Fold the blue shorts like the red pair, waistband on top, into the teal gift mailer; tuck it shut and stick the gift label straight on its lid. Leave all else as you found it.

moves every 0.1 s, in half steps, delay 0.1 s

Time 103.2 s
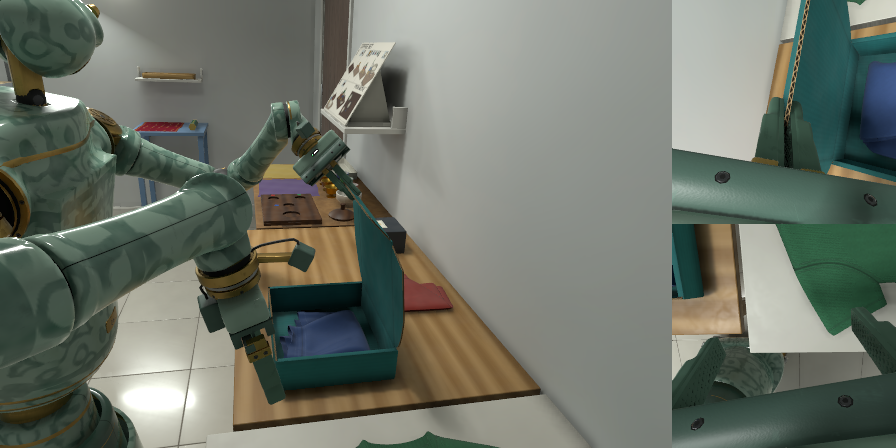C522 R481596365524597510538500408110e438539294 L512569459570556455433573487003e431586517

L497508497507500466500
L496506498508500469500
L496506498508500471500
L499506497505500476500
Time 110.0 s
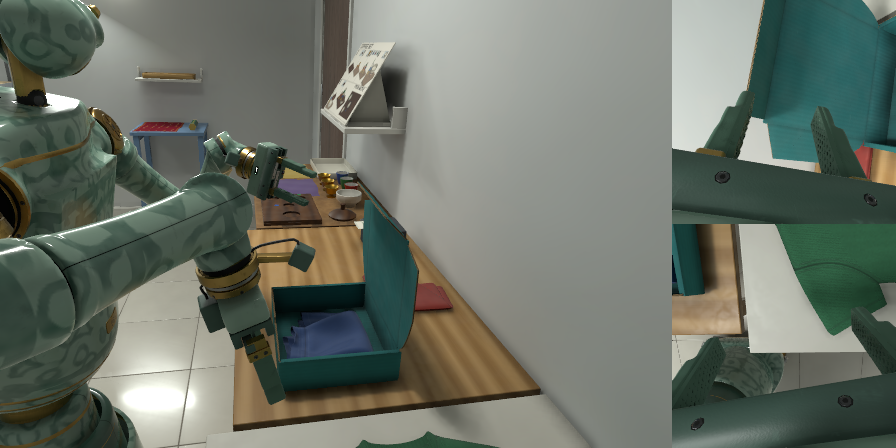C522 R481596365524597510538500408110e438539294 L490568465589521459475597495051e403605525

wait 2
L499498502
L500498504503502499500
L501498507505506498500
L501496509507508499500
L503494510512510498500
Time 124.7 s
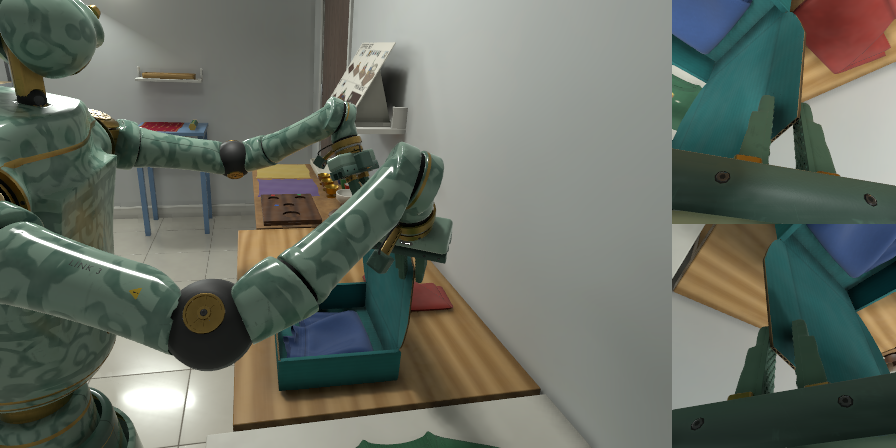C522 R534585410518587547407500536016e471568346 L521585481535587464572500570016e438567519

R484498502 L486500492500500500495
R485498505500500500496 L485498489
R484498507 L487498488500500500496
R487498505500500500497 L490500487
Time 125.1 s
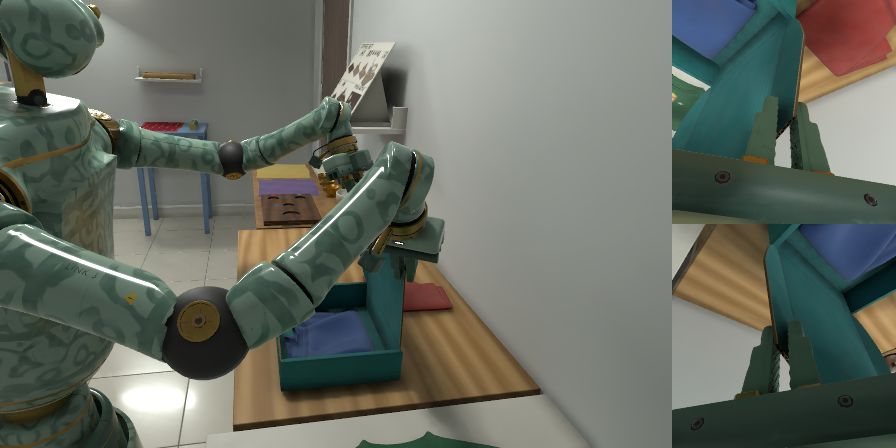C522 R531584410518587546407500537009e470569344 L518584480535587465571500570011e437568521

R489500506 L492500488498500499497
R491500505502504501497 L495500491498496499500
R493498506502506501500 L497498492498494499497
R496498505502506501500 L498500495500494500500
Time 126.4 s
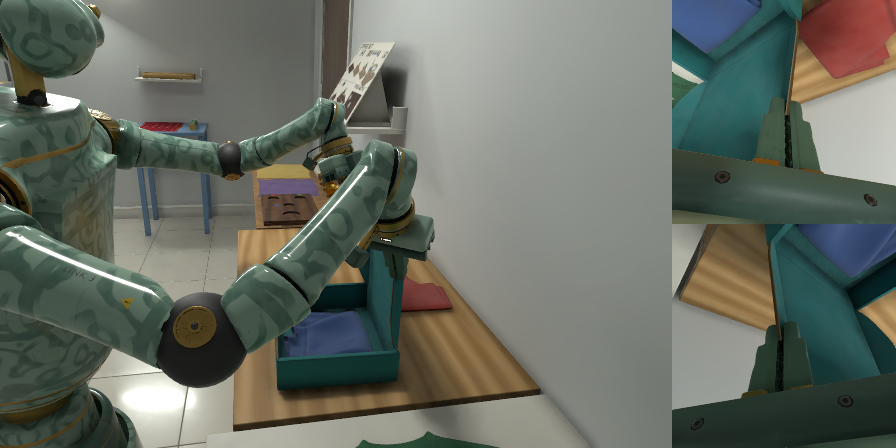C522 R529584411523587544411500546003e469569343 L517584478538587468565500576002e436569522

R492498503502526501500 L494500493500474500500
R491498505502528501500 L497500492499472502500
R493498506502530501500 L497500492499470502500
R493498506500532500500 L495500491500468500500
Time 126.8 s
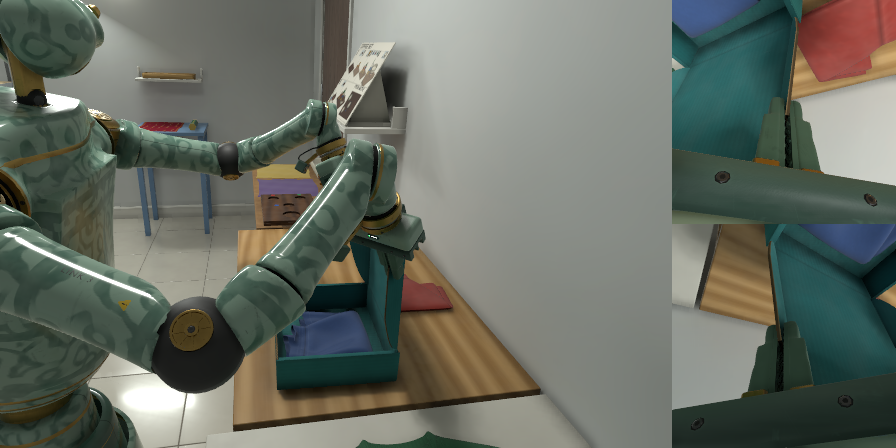C522 R527584412531587539421500562003e469570341 L516584477544587476549500587002e435569523

R493498506501532498500 L495500491500468500500
R493498506500532500500 L495500491500468500500
R495498507500532500500 L497500492500468500500
R495498507500532500500 L497500492500468500500
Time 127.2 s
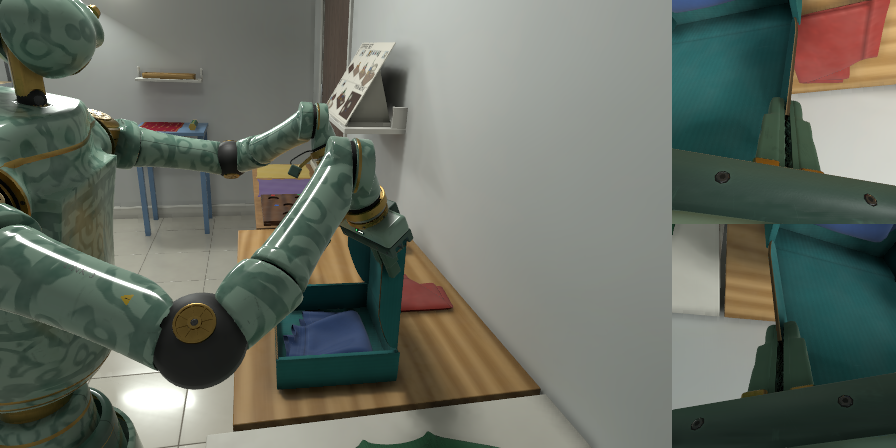C522 R526584414539587531439500579003e469569342 L515584475549586487526500597002e435568523

R495498507500532500500 L499500493500468500500
R495498507500532500500 L499500493500468500500
R495498507500530500500 L499500493500470500500
R495498507500528500500 L500500494500472500500
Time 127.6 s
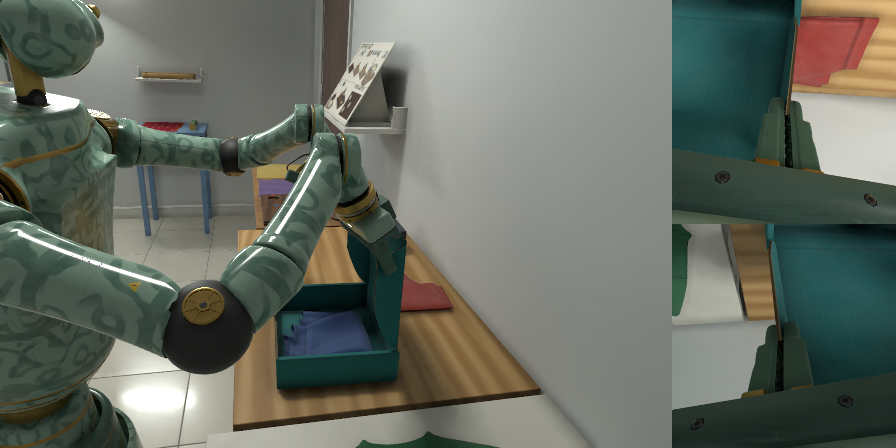C522 R525584415545587522457500590003e470567344 L515584474550586497505500600002e438566521

R497498507500526500500 L500500494500474500500
R498498506501524498500 L500500496500476500500
R498498504499520497500 L500500496500482500500e511498485
R498498504498516499500 L501500498500484500500
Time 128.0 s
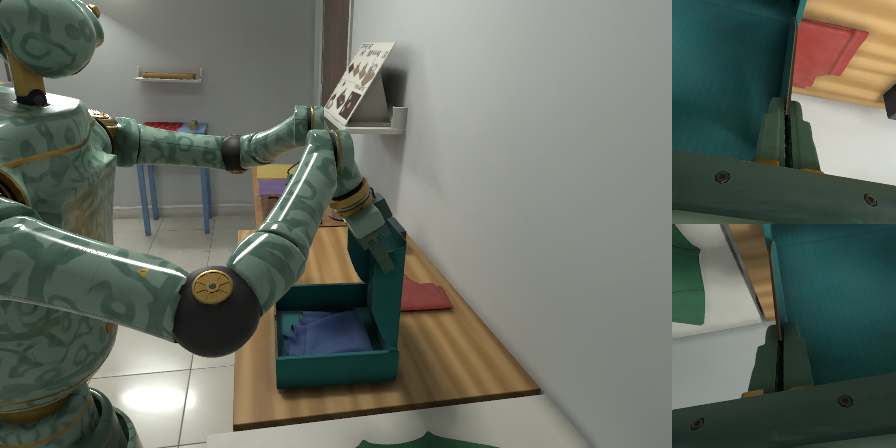C522 R525585416548587513475499597003e471564348 L515584472550586507486500599002e440564518

R499498502500510500500 L501500498502488501500
R500500500500506500500 L500500500502494501500
hold
R498498499
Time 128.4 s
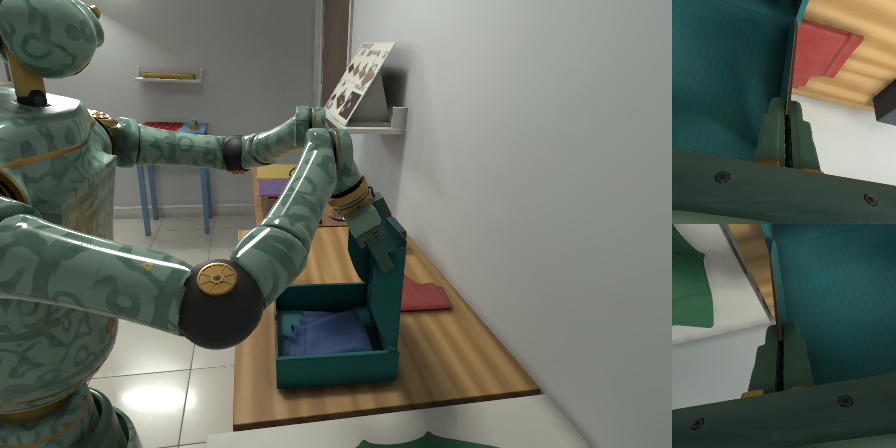C522 R525585417549587509483500599003e472563350 L515584471549587511478500598002e442563516

hold
hold
R494500498500502496500 L494500500501498498500
R490500498500502494500 L489502500502498494500
R486500497502500490500 L486502498504498491500
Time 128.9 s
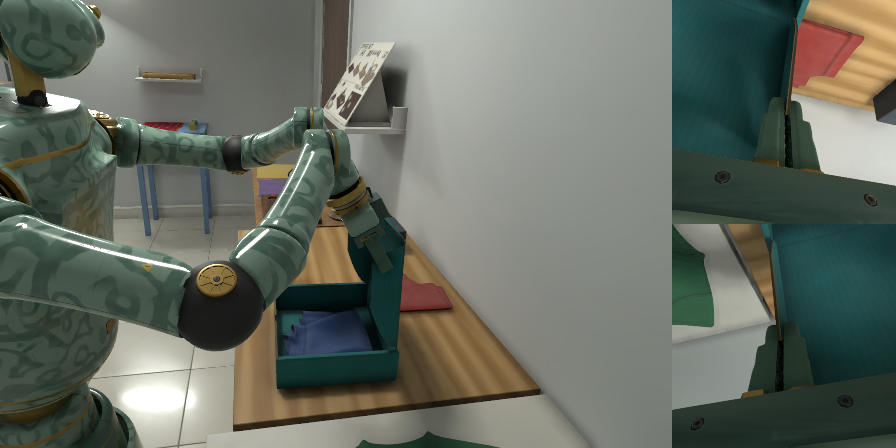C522 R524585417550586509483500599003e472564349 L515585471550586511478501598002e441564516

R481502494501500487500 L480504496503498488500
R474504494502502484500 L474506496504498484500
R472506495503502482500 L472508495505500483500
R470510494504500480500 L470512494506500481500
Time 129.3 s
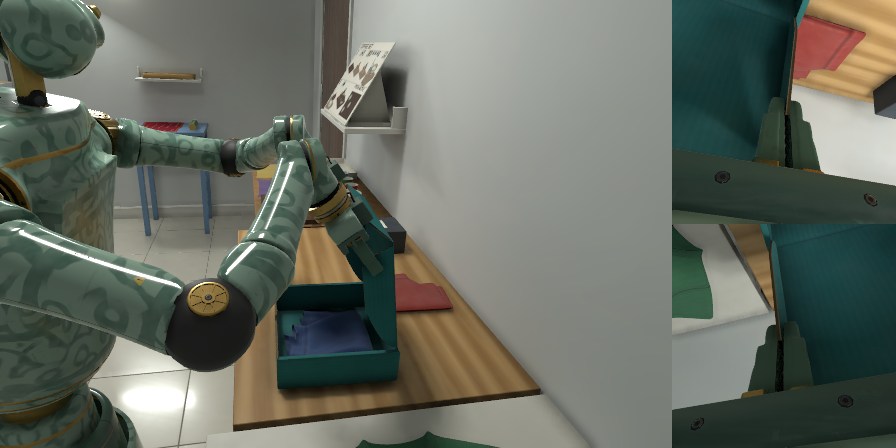C522 R519586416559580511483499599003e471566345 L510586471559579513478501597002e438566520

R468510493505500478500 L470512494506498479500
R468512493505500478500 L468514493506498479500
R468514493505500478500 L470516494506500479500
R470516494505502478500 L470518494506500479500
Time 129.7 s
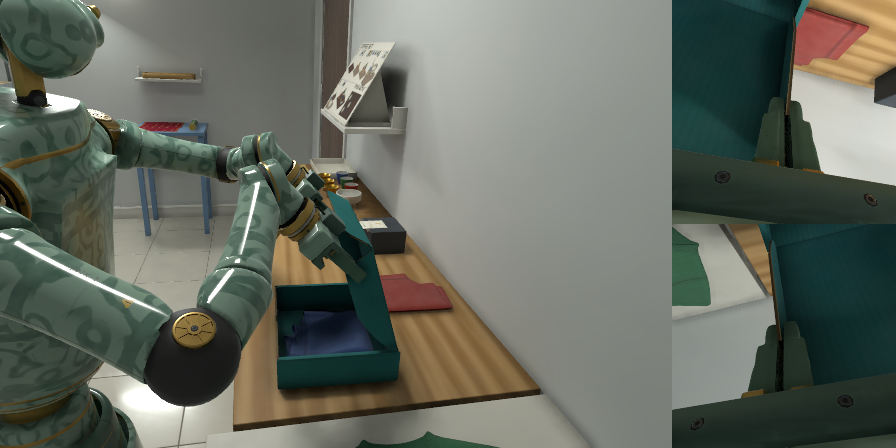C522 R513588415572568513483499599003e468572339 L503588469572568515478502597002e434572524

R470518494505500478500 L472518495506498479500
R472518495505500478500 L472520495506498479500
R472518495505500478500 L472520495506500479500
R472520495505500478500 L474522496506500479500
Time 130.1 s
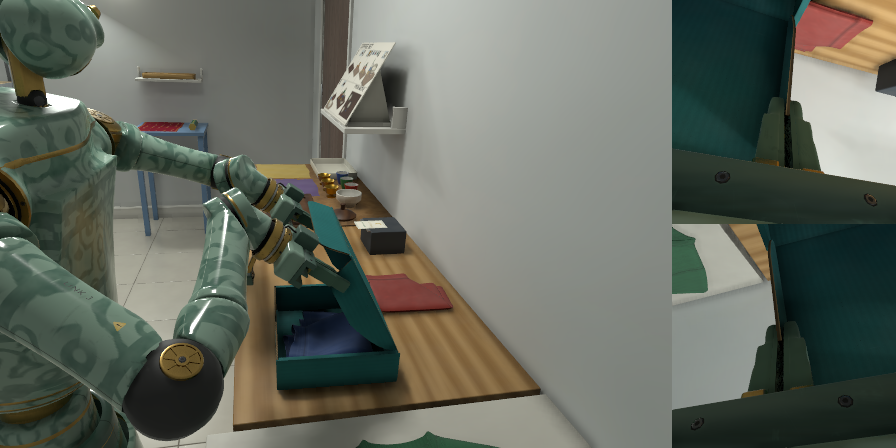C522 R507592413582555515483499599003e464578335 L497592468582554517478502597003e429578526

R472522495505500478500 L476522496506498479500
R474524496505500476500 L476524495506498479500
R476524496506500479500 L478524495506498479500
R476522496506498481500 L480524496506500481500
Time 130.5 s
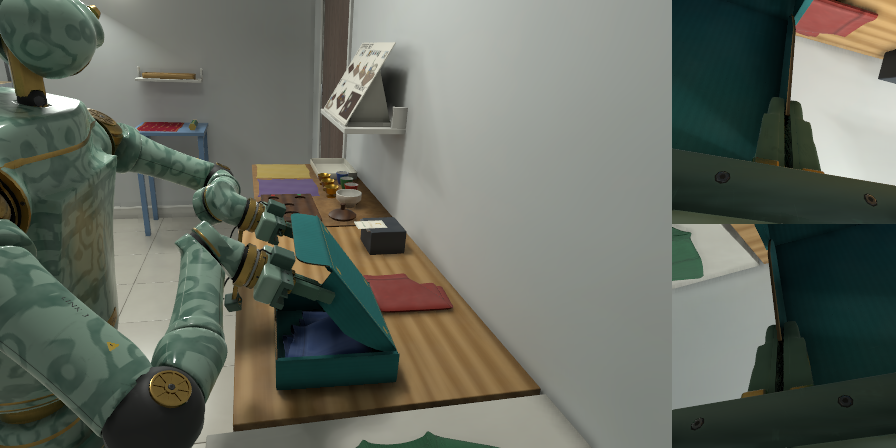C522 R501598412591539516483498599003e460585332 L492597467590539519478503598003e425584527

R479520498505498483500 L482522497507500483500
R484518498504500484500 L486520498506498485500
R486516498503500486500 L490518498505498489500
R487514499503498488500 L492516499504498491500
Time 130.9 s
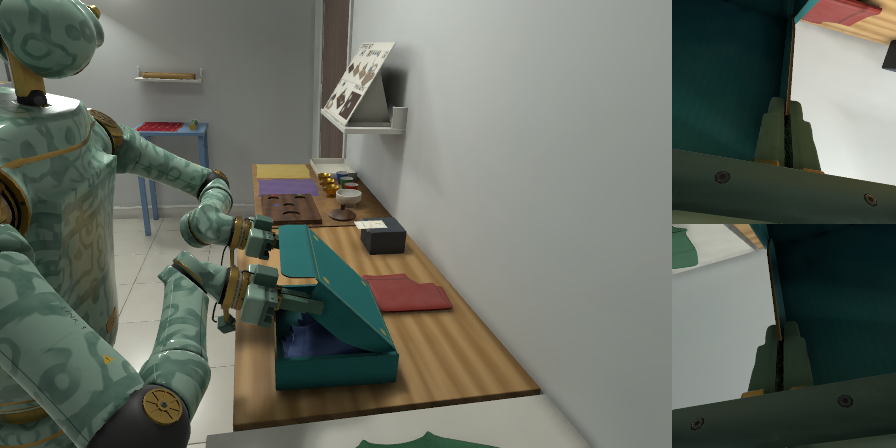C522 R498602411595526517483498599003e456589331 L488602466595526520479503598003e421588527

R489510500504498491500 L492512499503498493500
R494506500 L496506498502498496504
R496502500
hold
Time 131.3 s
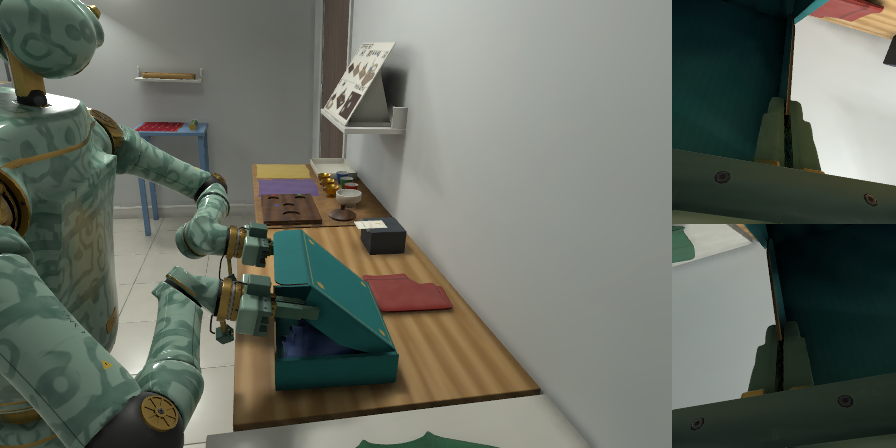C522 R496604411596521517483498599003e455591330 L486604466596520520479503598003e420590527

hold
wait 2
R496502500501498498500 L498504499503498499500
R494508500502498494500 L496508500502498494500
R491510501503500493500 L496512500503498493500
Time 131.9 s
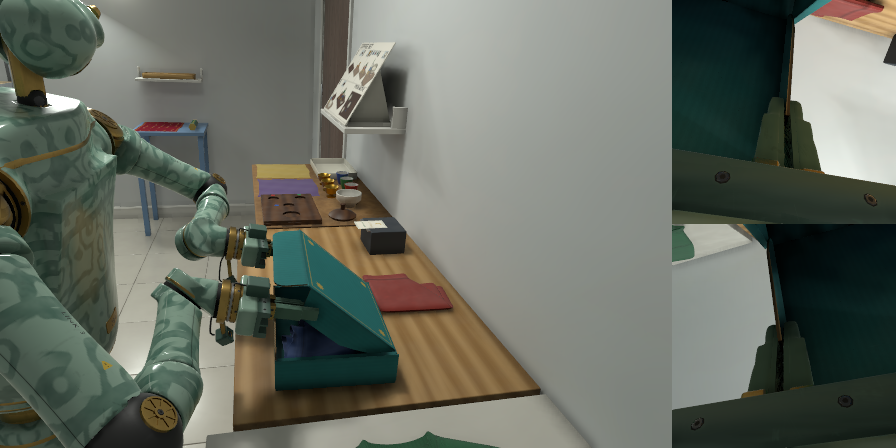C522 R496604411596520517483498598003e455591330 L486604466596520520479503598003e420591527

R491512501504500491500 L496514500504498491500
R490516498505498489500 L494516500505498489500
R488518497503498486500 L492518499505498489500
R490518498503498486500 L492518499503498488500
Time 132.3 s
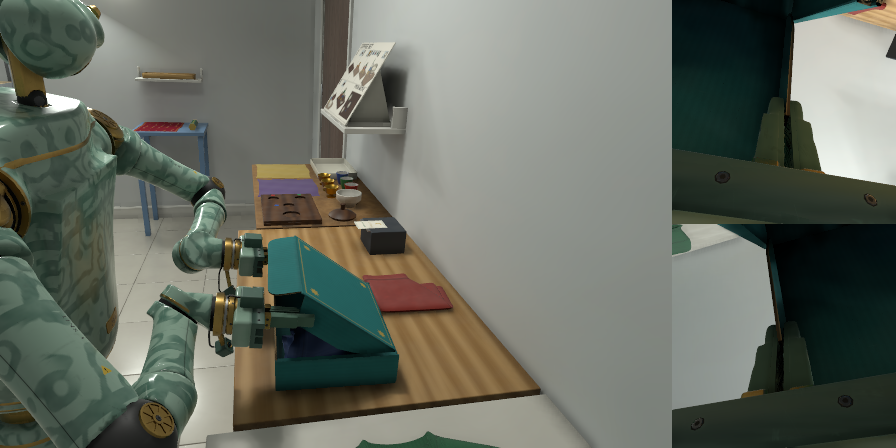C522 R494608411598511517483498598003e453594330 L484608466597510520479503598003e418593526

R489518500505498489500 L494518500503498488500
R489518500505498489500 L494518500505498489500
R491516501505498489500 L494516498505498489500
R492514499504498491500 L496514498504498491500
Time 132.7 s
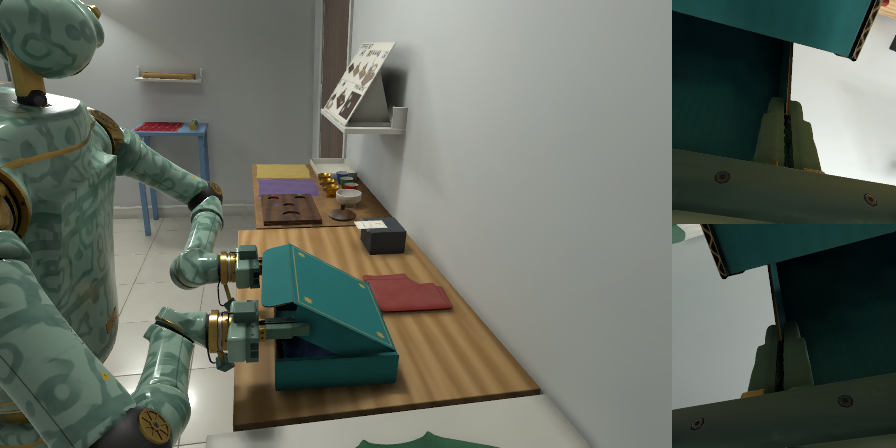C522 R493611410598502517483497598003e451597331 L483611465598501521479503598003e417596525

R492512499503498493500 L496512498503500493500
R493510501502498494500 L498508499502498494500
R495508502502498496500 L500506500502498496500
L500504500501498498500
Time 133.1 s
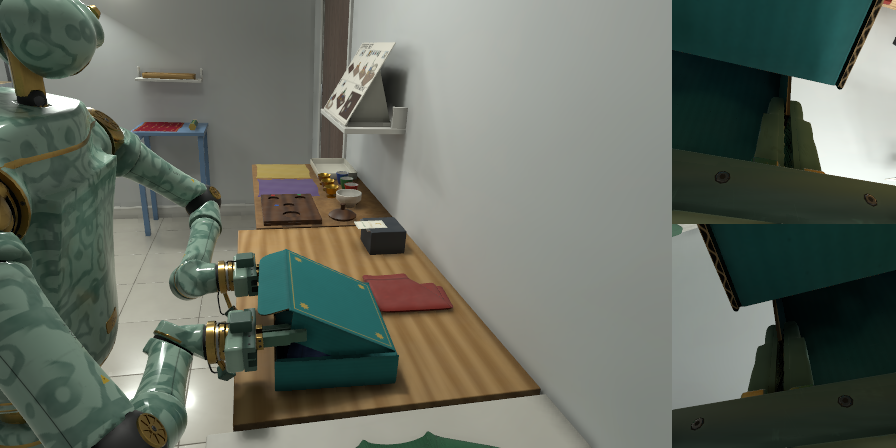C522 R492614410598495517483497598003e450599331 L482614465598494520480503598003e416598524

hold
hold
hold
R497504501503498499500 L500502500501498498500
R496506500502498496500 L500504500502498496500
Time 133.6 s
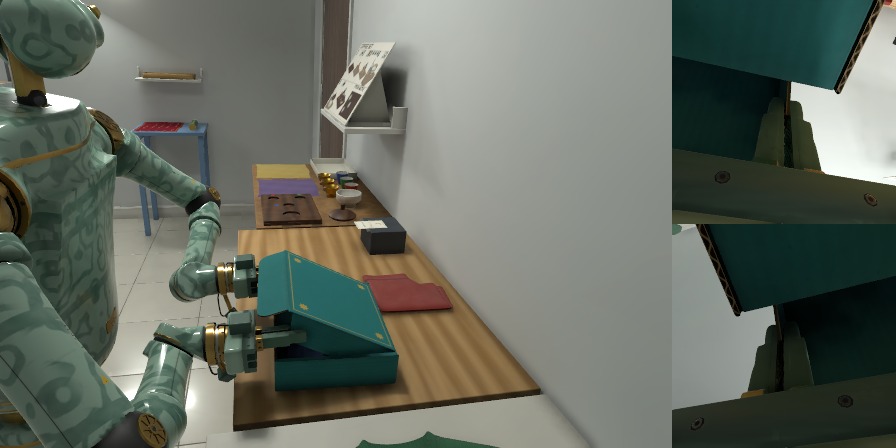C522 R492614410598494517483497598003e449599332 L482615465598494520480504598003e416598524

R496508500502498494500 L500508500502498494500
R496512500503498493500 L498510499503498493500
R496512500503498493500 L498512499503498493500
R496512500503498493500 L498512499503498493500
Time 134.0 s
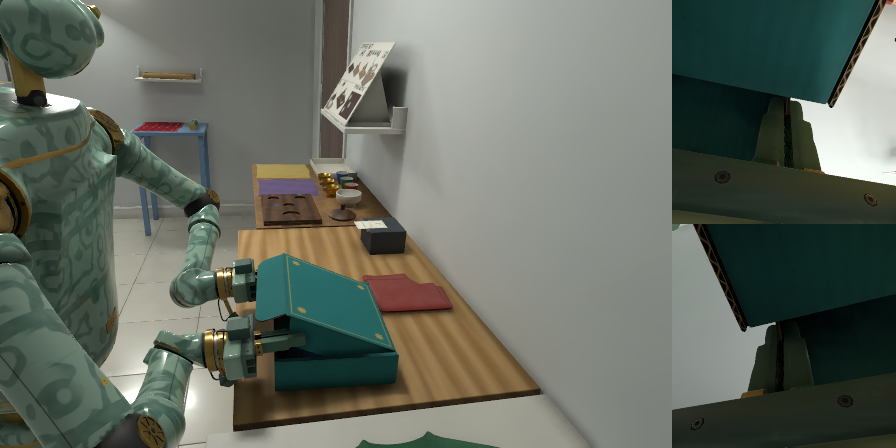C522 R491616410598489517483497598003e448600332 L481617465597489520480504598003e415599522

R496512500503498493500 L500510500503498493500
R496510500502498494500 L500506500502498494500
L502502501
R497502501501498498500 L502502501
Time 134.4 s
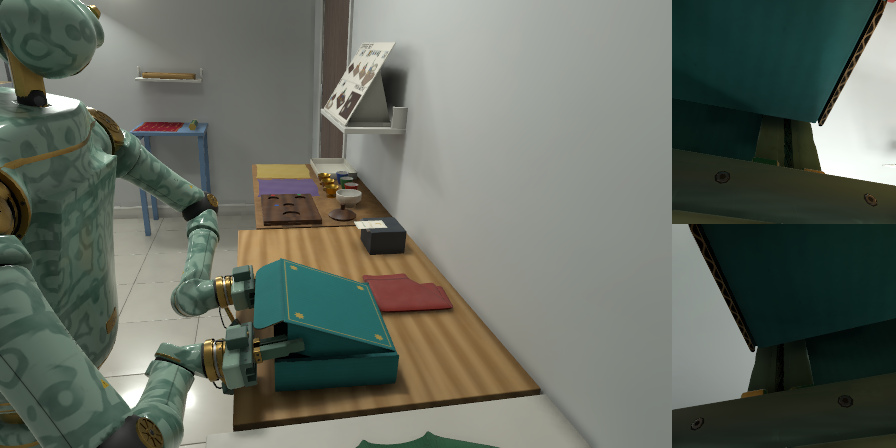C522 R491619410597483517483497598003e447602334 L481619465597483520481504598003e414601521

R497502501
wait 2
L502498501500498500510
hold
R497500501
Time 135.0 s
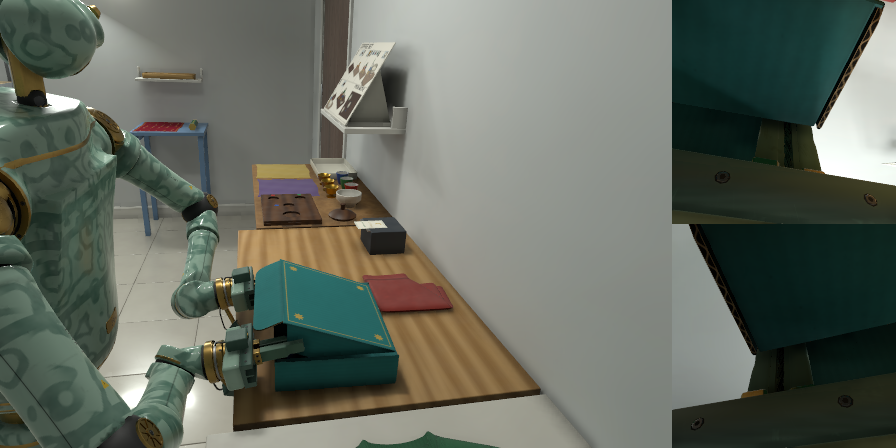C522 R491619410597483517483497598003e447603334 L481619465596482520481504598003e414601521

hold
hold
hold
L498498499502498501505
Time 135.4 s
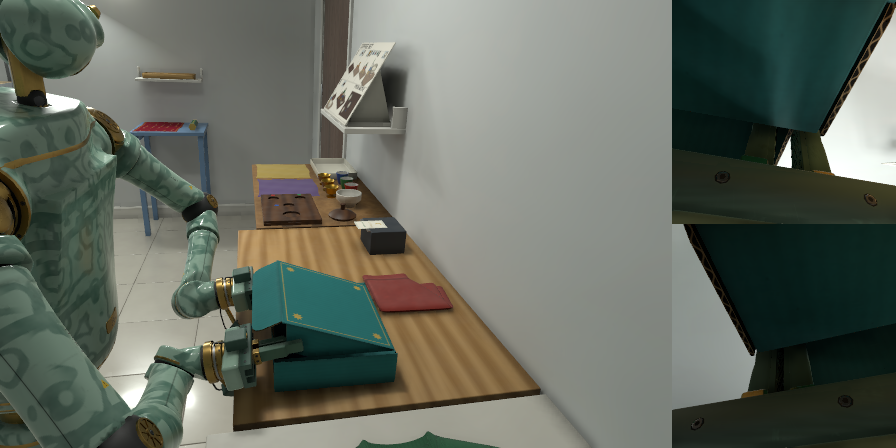C522 R490619410597482517482497598003e447603334 L481619465596482520480504598013e414601521

L496500500
L491500501
L489500500
L484500498
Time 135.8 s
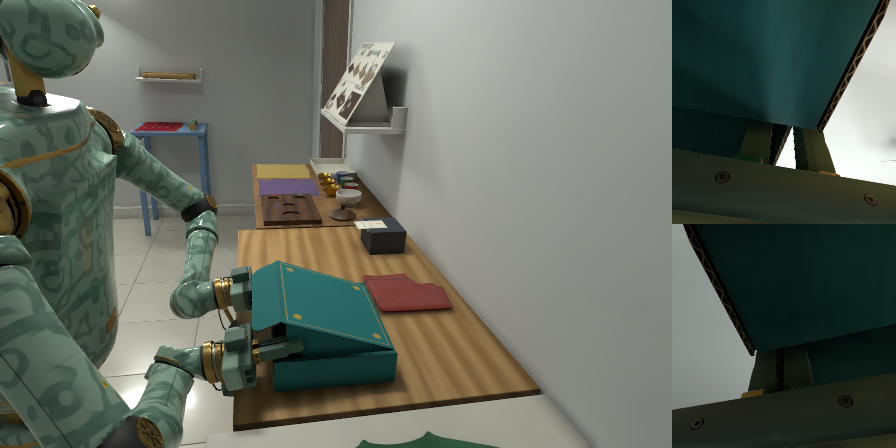C522 R490619410597482517482497598003e447602334 L480619465596482521480503598018e414602521

L477500497e494504500
L474500496e492504499
L472502495e487508499
L473502498e487510501
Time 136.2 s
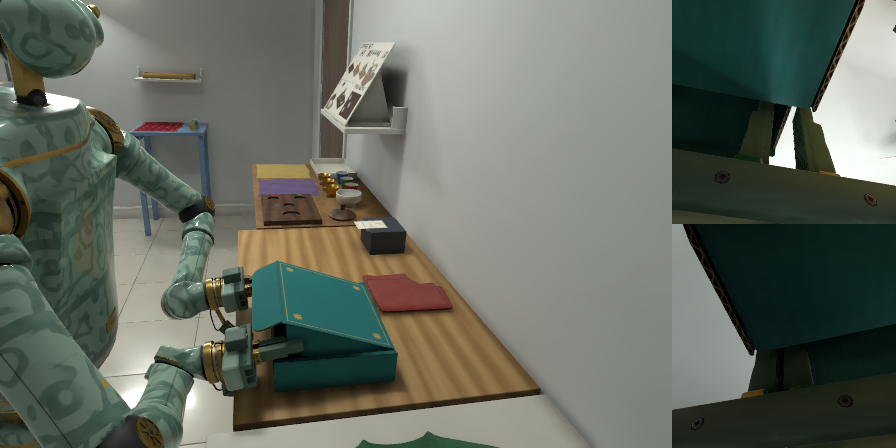C522 R490619410597482517482497598003e447602334 L475620464596482521480503598018e412603521

L477500499e488508502
L482500501e490502504
L484500507
L487498516
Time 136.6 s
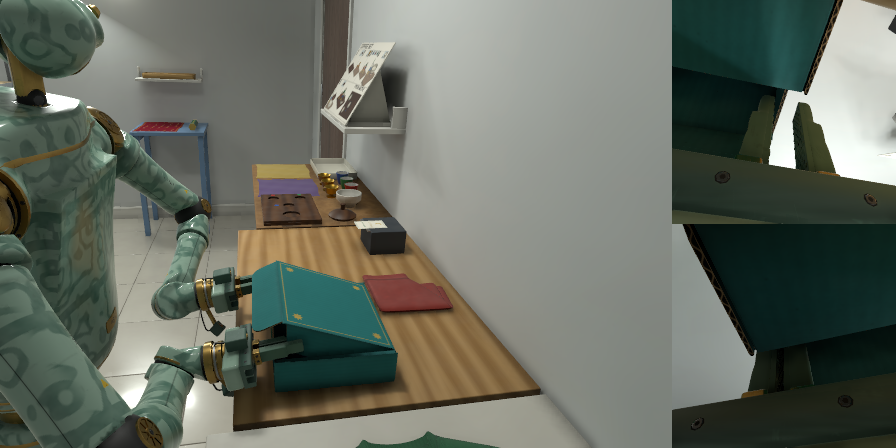C522 R490619410597482517482497598003e447602334 L470620464596482521479503598018e410604521

L488496525
L486494529
L488494530
L490496524
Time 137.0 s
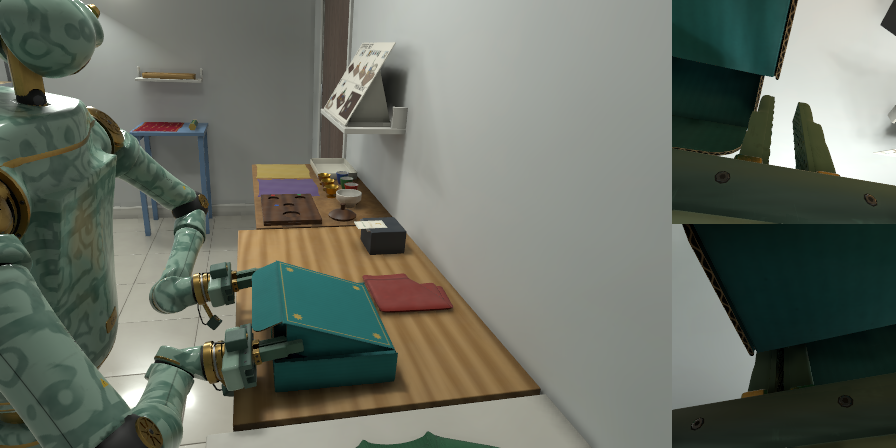C522 R490619410597482517482497598003e447602334 L467619470596483521480503598018e407602526

L492496519
L495498511
L498498506
hold
